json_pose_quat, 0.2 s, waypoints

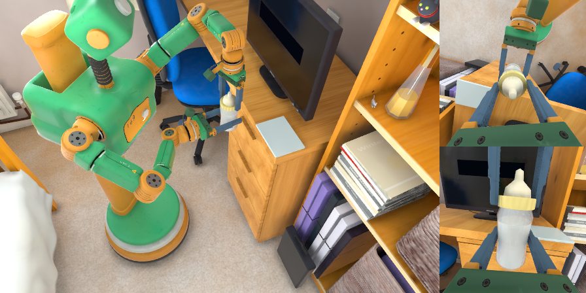R 364 204 823, 63 78 1, 78 -63 -1, 57. L 355 193 893, -1 0 -100, -93 37 1, 59. Camera 630 -510 1650, -24 55 -80, 91 41 0
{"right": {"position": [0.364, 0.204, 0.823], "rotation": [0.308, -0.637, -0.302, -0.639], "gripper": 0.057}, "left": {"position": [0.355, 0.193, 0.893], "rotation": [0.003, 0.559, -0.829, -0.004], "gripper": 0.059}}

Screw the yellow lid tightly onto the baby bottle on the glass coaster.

{"right": {"position": [0.363, 0.206, 0.824], "rotation": [0.308, -0.637, -0.306, -0.637], "gripper": 0.047}, "left": {"position": [0.354, 0.191, 0.891], "rotation": [0.004, 0.407, -0.913, 0.001], "gripper": 0.049}}
